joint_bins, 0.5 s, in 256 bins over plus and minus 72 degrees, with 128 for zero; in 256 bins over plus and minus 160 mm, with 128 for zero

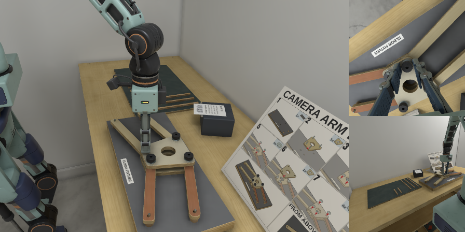R joints 39 43 -3 90 3 47 -26, 446 -355 102, 0 1 -100, 28 96 0, 29. Torso joints 439. Base. Camera 302 -897 541, 33 78 -53, 93 -36 5

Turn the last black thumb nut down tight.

145 129 153 128 105 129 40 55 128 128 128 128
